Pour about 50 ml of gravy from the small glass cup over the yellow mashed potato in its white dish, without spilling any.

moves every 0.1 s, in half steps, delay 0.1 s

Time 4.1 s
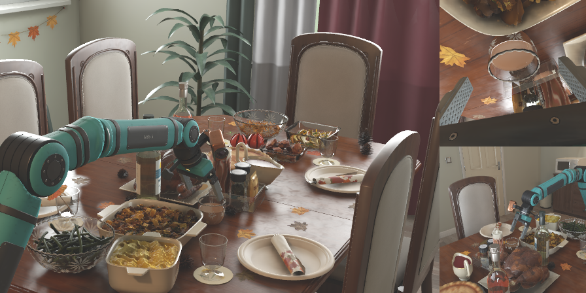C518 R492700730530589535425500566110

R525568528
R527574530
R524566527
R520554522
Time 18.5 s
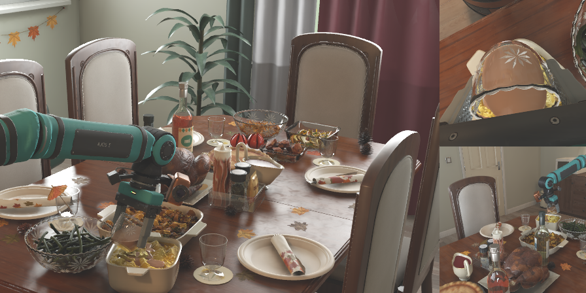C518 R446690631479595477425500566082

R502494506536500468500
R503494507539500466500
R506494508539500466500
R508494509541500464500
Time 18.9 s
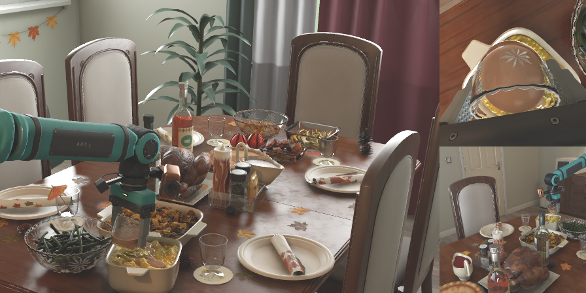C518 R447690632497600497425500566082

R508496509539500466500
R508498509539500466500
R509498511539500466500
R509498511539500466500
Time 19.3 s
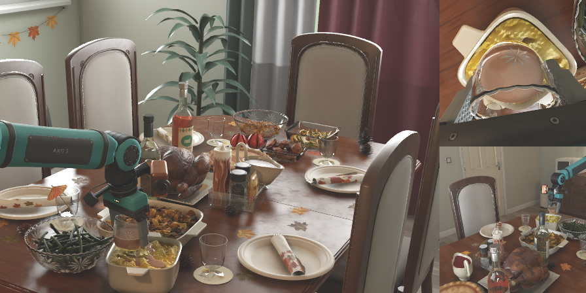C518 R449690634516597518425500566082

R509498511534500469500
R506498508527500476500
R502496506
R500496503508500494500
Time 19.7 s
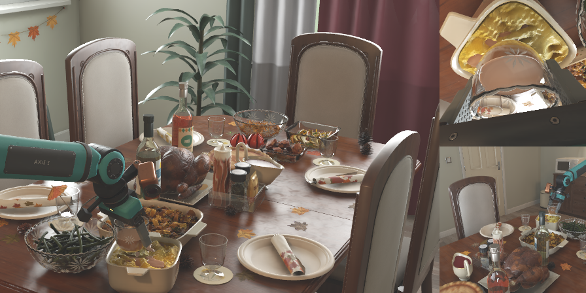C518 R450690635530589533425500566082

R498496501503500497500
hold
hold
hold
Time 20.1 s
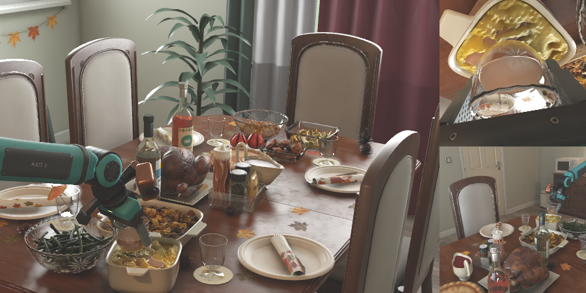C518 R450690636531589535425500566082

hold
hold
hold
hold
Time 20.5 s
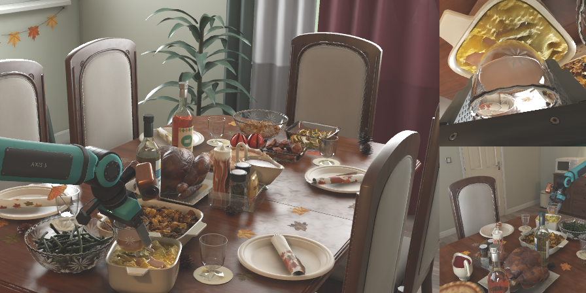C518 R450690636531589535425500566082

hold
R505492509
R512486524
R524480552
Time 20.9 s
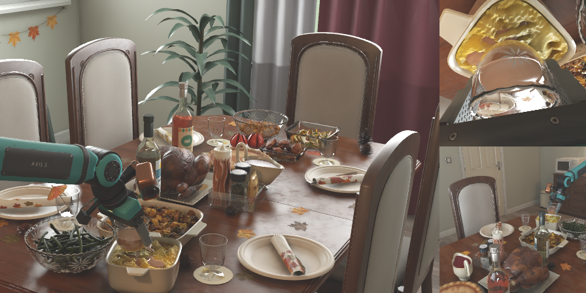C518 R451690637531589535425500566082

R536474579
R548472603
R555472618
R559478627
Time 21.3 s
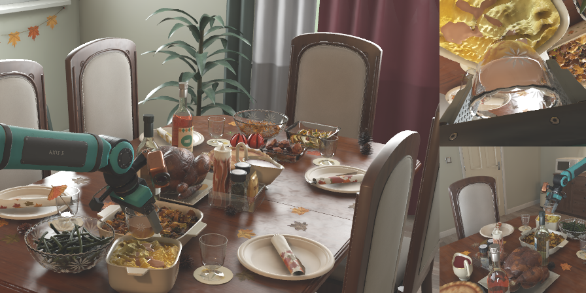C518 R458686652531589534425500566082

R560482631
R562488633
R562492633
R562494633
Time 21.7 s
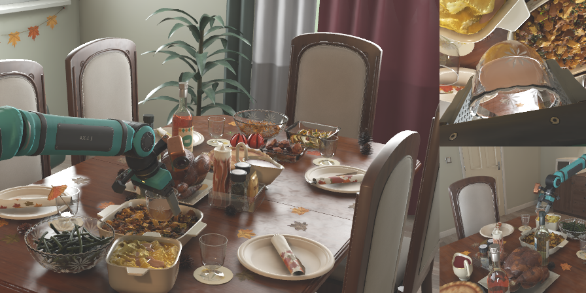C518 R468684674530589534425500566082

R562496633
R562496633
R562496633
R562496633
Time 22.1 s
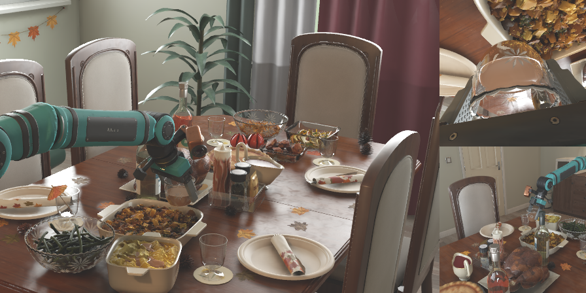C518 R479684696530589534425500566082

R562496633
R562496633
R560500631
R559516627
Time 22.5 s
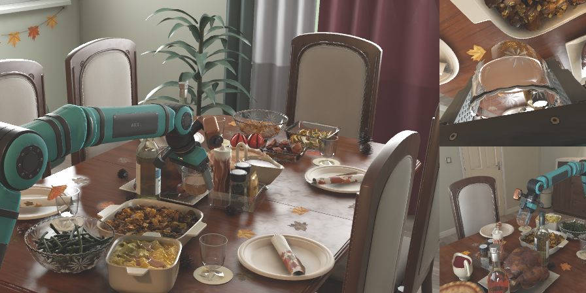C518 R489684718530589534425500566082

R556538620
R544572596
R531602567
R516620536
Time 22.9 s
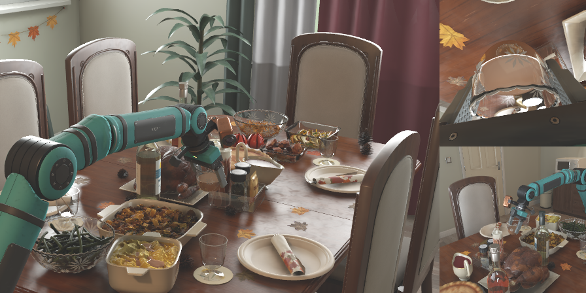C518 R497694736531589534425500566082

R506622513
R501602502
R499578498
R497552497
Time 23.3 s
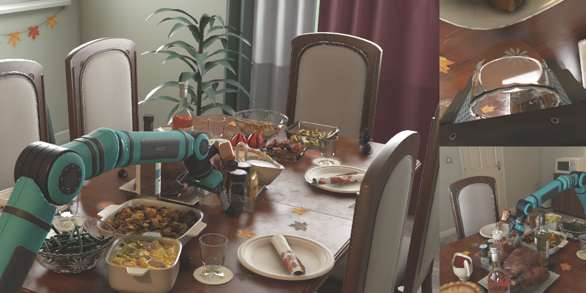C518 R498713738531589535425500566082

R497532497
R497518497
hold
hold
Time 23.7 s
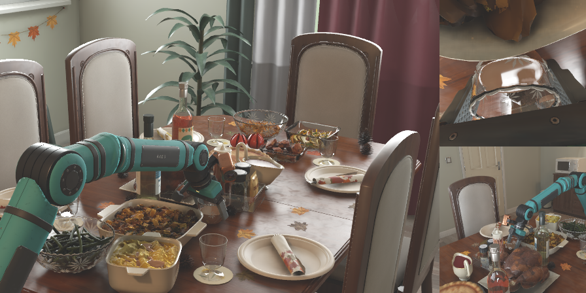C518 R498718738531589535425500566082

hold
R499496498500500500528
R499498498
hold
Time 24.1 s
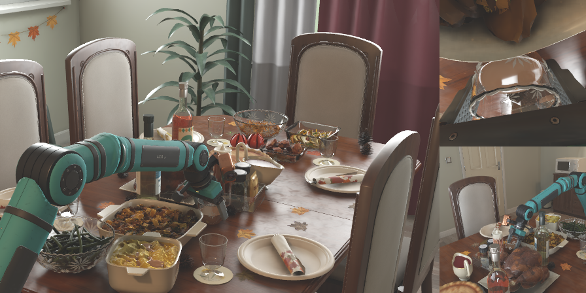C518 R498718738531589535425500566082

hold
hold
hold
hold
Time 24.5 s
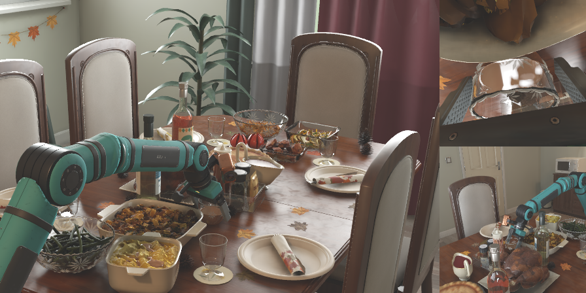C518 R498718738531589535425500566110

hold
hold
R497492497
R495484494
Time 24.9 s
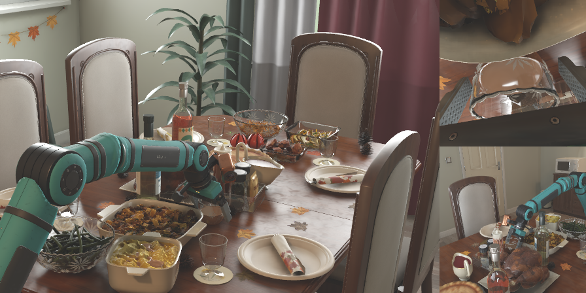C518 R498718738531589535425500566110

R489466486
R481448480
R473426470
R467410462
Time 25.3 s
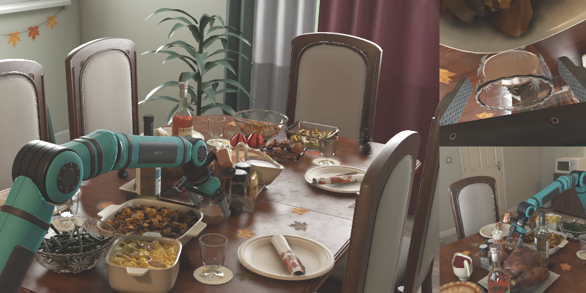C518 R496711735531589535425500566110

R463398458
R461392455
R462396459
R464408462
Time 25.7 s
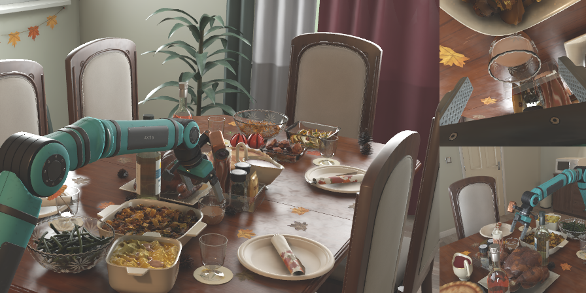C518 R490694728531589535425500566110

R473428470
R480446478
R489468486
hold
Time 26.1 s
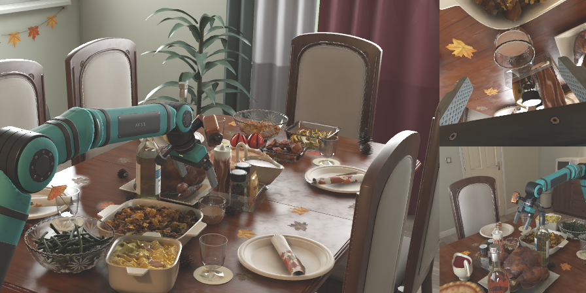C518 R486685724531589535425500566110

hold
hold
R499496498
hold
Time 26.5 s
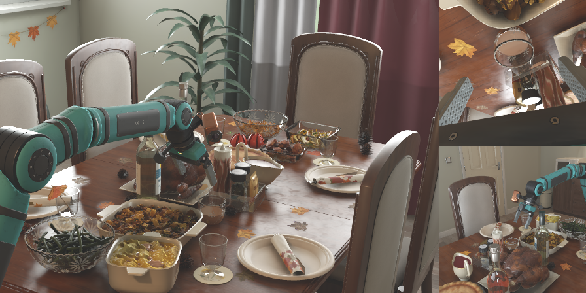C518 R486684724531589535425500566110

hold
hold
hold
hold
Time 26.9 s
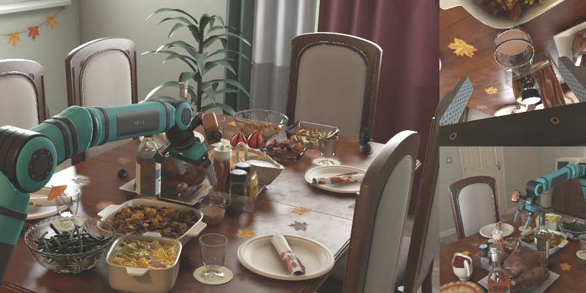C518 R486684724531589535425500566110

hold
hold
hold
hold
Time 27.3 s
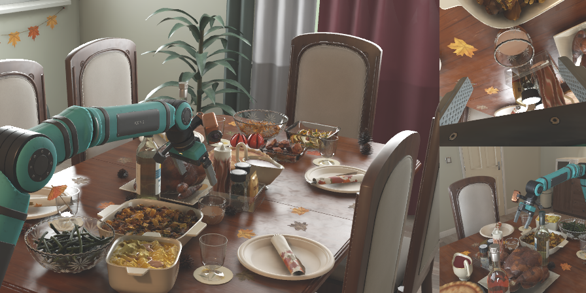C518 R486684724531589535425500566110

hold
hold
hold
hold
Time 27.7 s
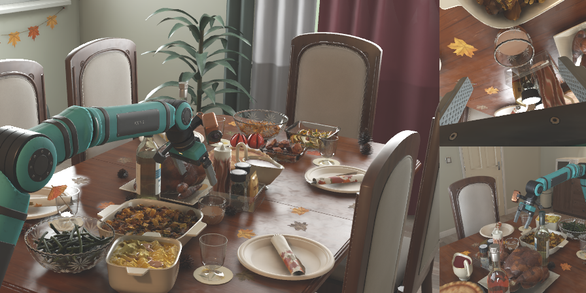C518 R486684724531589535425500566110

hold
hold
hold
hold
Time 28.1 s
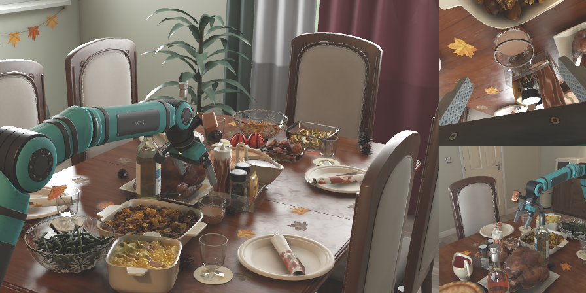C518 R486684724531589535425500566110

hold
hold
hold
hold
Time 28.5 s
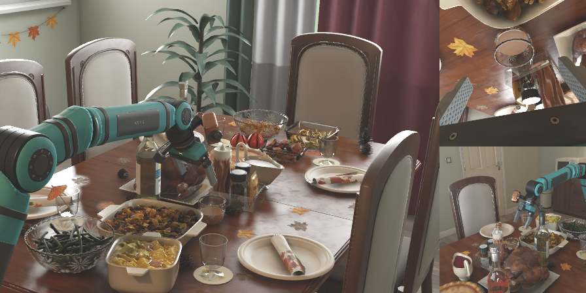C518 R486684724531589535425500566110

hold
hold
hold
hold
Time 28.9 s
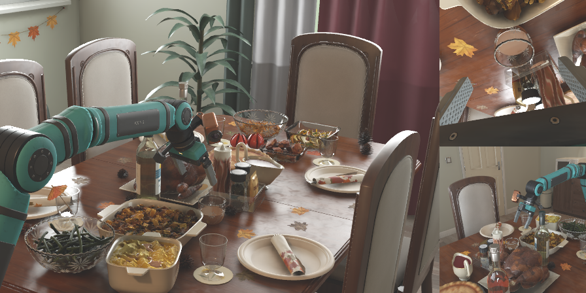C518 R486684724531589535425500566110

hold
hold
hold
hold
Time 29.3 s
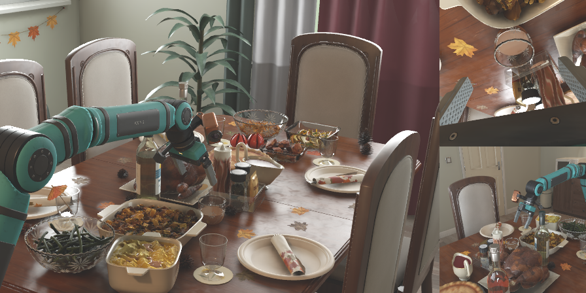C518 R486684724531589535425500566110

hold
hold
hold
hold
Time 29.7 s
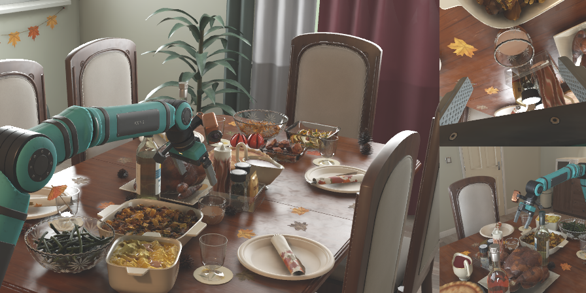C518 R486684724531589535425500566110

done
